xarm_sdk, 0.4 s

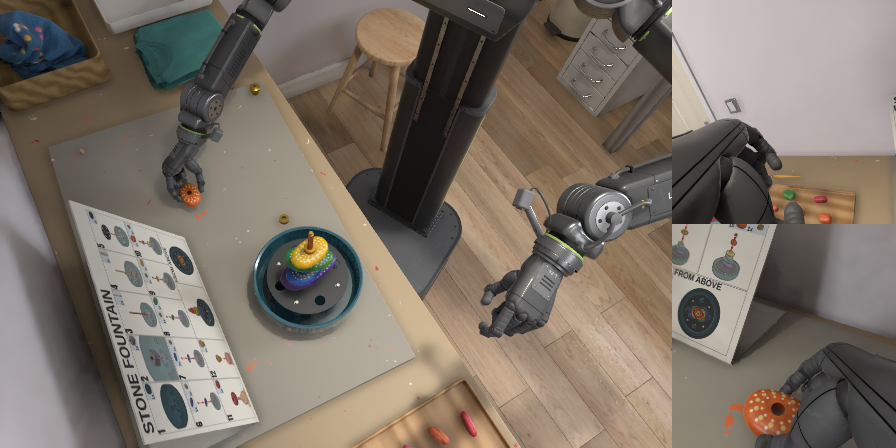R 509 -326 44, 22 45 -87, 90 -44 0, 24, tips 13 14 104, 12 64 105, 6 37 55, -8 34 50, -18 33 45. L 550 303 379, 40 -34 -85, -91 -25 -33, 20, tips 13 -16 91, 14 -62 91, 5 -37 62, -9 -34 56, -18 -33 50. Base. Camera 884 227 1068, -43 -21 -88, -55 83 7
right.set_servo_cartesian([508.8, -326.0, 44.4, -180.0, -29.8, 64.0])
right.set_gripper_position(252)
right.move_thumb(12.5, 13.8, 104.2)
right.move_index(12.5, 63.7, 105.3)
right.move_middle(5.6, 36.8, 55.4)
right.move_ring(-8.0, 33.8, 49.7)
right.move_little(-17.6, 33.3, 44.9)
left.set_servo_cartesian([549.6, 303.1, 379.1, -159.1, -23.8, -83.7])
left.set_gripper_position(215)
left.move_thumb(13.5, -16.4, 90.6)
left.move_index(13.6, -62.0, 91.4)
left.move_middle(5.4, -36.6, 62.1)
left.move_ring(-8.7, -34.0, 55.7)
left.move_little(-18.3, -32.9, 49.7)
base.move(0.0, 0.0, 0.0)

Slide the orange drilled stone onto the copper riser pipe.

right.set_servo_cartesian([501.1, -232.5, 125.3, -179.8, -30.2, 81.7])
right.set_gripper_position(99)
right.move_thumb(13.7, 32.0, 100.3)
right.move_index(14.7, 44.7, 101.1)
right.move_middle(5.6, 37.9, 52.5)
right.move_ring(-8.8, 33.9, 48.7)
right.move_little(-17.8, 34.3, 43.3)
left.set_servo_cartesian([549.3, 303.2, 379.2, -159.1, -23.8, -83.7])
left.set_gripper_position(216)
left.move_thumb(13.6, -15.8, 90.6)
left.move_index(13.6, -61.3, 91.3)
left.move_middle(5.4, -36.7, 61.9)
left.move_ring(-8.7, -34.1, 55.8)
left.move_little(-17.9, -32.9, 49.5)
